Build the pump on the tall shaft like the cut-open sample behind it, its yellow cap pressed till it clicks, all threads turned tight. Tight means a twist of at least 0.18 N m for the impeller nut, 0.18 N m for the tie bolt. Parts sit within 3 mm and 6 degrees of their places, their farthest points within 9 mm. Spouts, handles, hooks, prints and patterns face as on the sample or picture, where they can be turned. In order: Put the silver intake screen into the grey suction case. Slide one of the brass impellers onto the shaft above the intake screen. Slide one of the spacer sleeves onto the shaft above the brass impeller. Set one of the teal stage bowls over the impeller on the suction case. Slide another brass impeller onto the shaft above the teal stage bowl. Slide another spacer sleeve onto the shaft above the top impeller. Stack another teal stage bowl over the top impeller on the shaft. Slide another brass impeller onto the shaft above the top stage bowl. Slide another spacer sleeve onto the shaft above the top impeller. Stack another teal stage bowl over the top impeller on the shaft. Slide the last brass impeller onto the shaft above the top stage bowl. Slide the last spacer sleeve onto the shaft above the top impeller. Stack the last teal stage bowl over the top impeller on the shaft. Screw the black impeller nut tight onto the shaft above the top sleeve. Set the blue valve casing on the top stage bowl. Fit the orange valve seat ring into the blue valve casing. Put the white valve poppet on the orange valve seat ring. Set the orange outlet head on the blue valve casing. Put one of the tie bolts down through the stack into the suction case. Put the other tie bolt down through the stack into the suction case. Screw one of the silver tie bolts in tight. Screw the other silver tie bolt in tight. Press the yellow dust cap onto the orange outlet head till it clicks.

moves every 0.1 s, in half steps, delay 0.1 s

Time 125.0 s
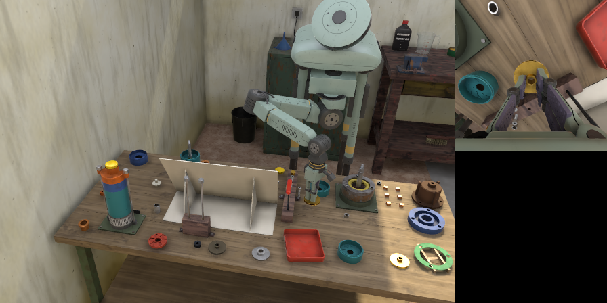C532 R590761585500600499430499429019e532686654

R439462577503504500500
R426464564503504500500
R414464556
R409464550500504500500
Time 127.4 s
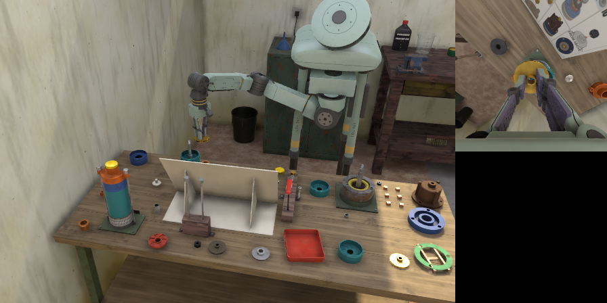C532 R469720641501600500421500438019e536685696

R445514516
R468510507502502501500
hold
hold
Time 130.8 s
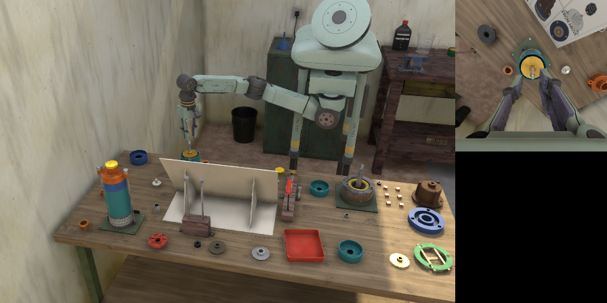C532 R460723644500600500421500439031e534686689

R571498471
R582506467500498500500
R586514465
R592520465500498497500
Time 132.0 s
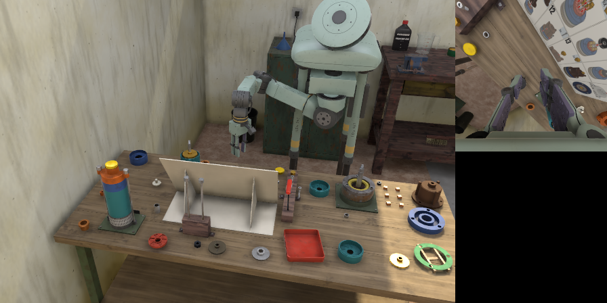C532 R517733623499600500425499434034e541688709

R596526463
R596528463498496499500
R595526464
R596526463500498497500
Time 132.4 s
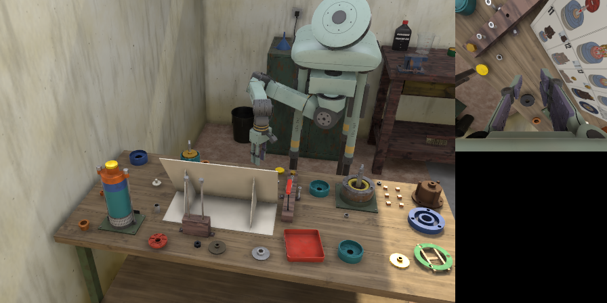C532 R538739615499600500427499432034e539688706

R596526463500498497500
R596528463498496499500
R596526463
R593526463500498497500
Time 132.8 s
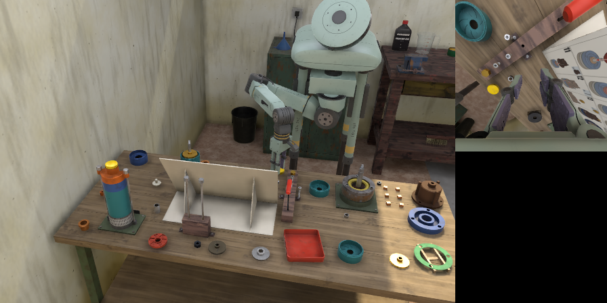C532 R559744608499600500428499430034e536686696

R592526462501498498500
R589526462500496500500
R589528459
R587526455498498499500
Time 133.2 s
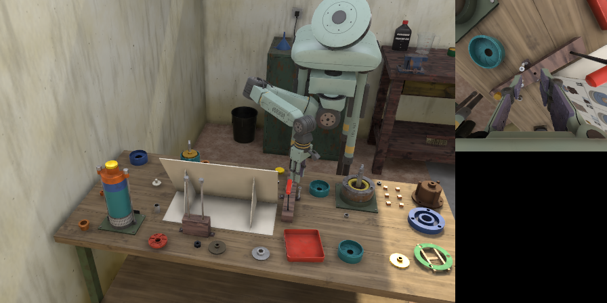C532 R580750600499600501430500429034e533683678

R584526453498498499500
R584528453
R582530451498498499500
R582530451498496499500
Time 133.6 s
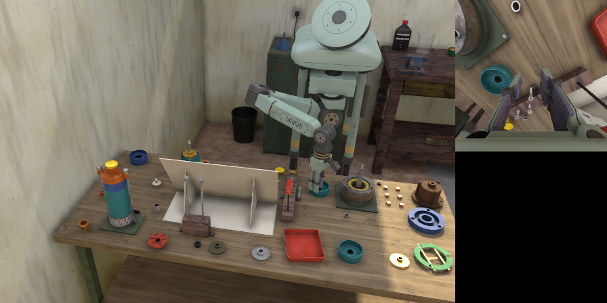C532 R598756590499600500431500428034e534681654

R579532451
R572536454498498499500
R568540455
R566544458
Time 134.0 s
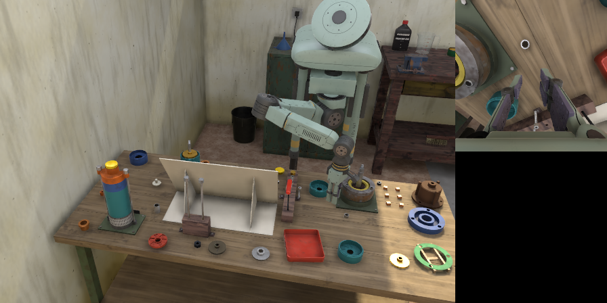C532 R615764580499600500432500427034e541683630

R555542465498498499500
R542534475
R523520485
hold
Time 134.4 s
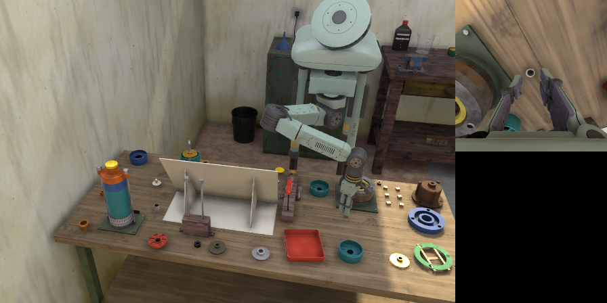C532 R627772573500600500433500426034e549688614

R500500500
hold
R500502500
R500518500
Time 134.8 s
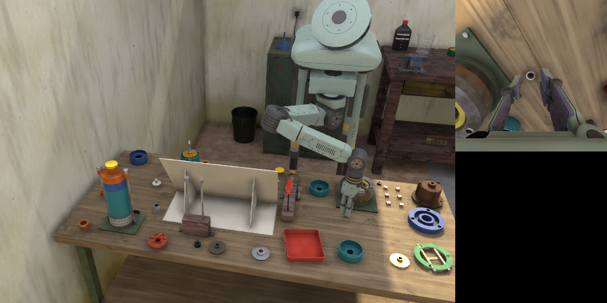C532 R627773573500600500433500426034e549688613

R500532503
R500534503
R499524502
R500512500
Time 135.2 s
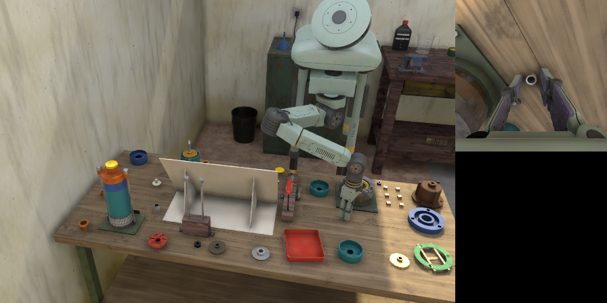C532 R627779573500600500433500426034e549691612

hold
R500500500
R500500500500500500482
hold
R500500500
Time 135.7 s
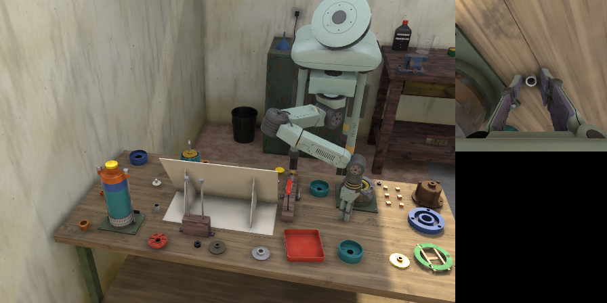C532 R627780573500600500433500426034e550692612

hold
hold
hold
hold
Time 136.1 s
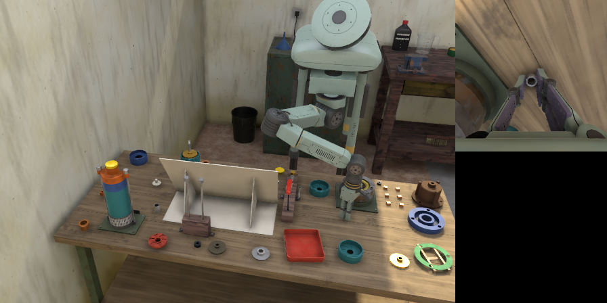C532 R627780573500600500433500426018e550692612

R500500500500500500496
hold
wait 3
R492478504
R480454509
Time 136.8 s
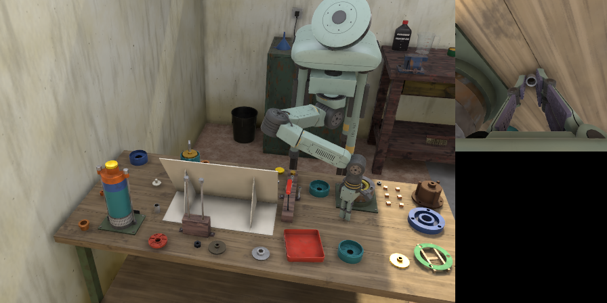C532 R627780573500600500433500426018e550692612

R455440523
R432440537
R416444547
R412454549
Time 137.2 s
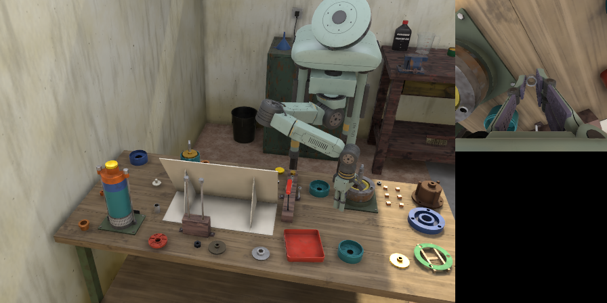C532 R618768578500600499433499426018e543685625

R411462551501498498500
R408464551
R408466551
R407468550500500500500
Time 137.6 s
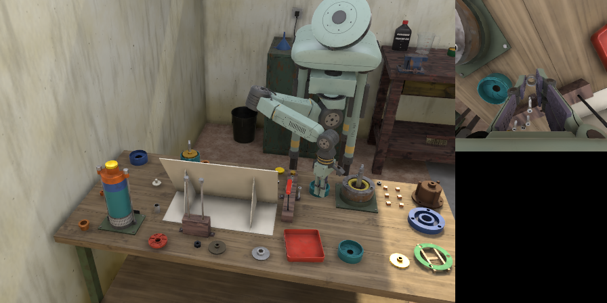C532 R598759589501600499433500425018e534682652

R406470547
R404470547500498500500
R403470544
R403472542500500500500
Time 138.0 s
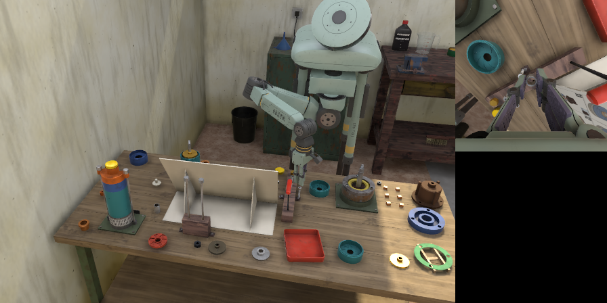C532 R577752599502600498434500425018e533683679

R401472540
R400472542
R400472542
R400474539
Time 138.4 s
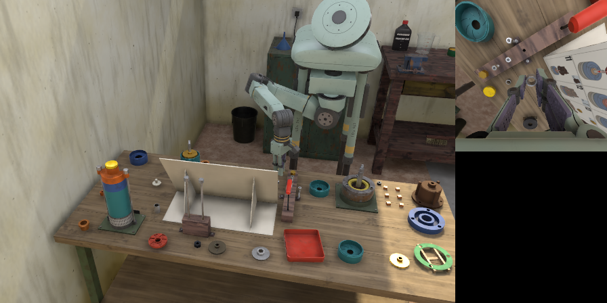C532 R555745608502600498434500425018e537686698

R401476538
R400474539
R400472539
R397472539
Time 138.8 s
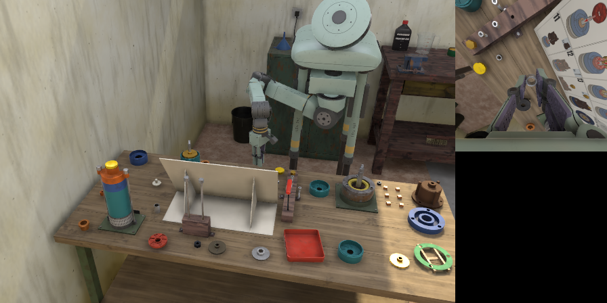C532 R534740616503600498434500425018e540688707

R400474539
R400474539
R400474539
R401476538502502504500
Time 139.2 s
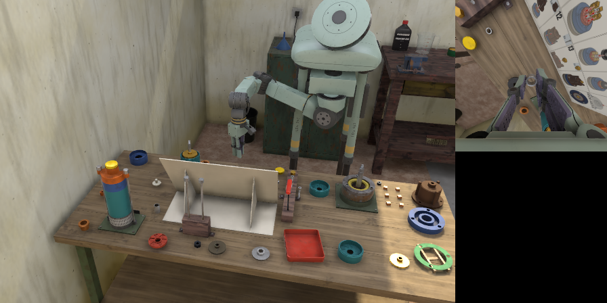C532 R511733625503600498434500425018e541688710

R400476536
R400476536
R401478538
R396478538502500504500
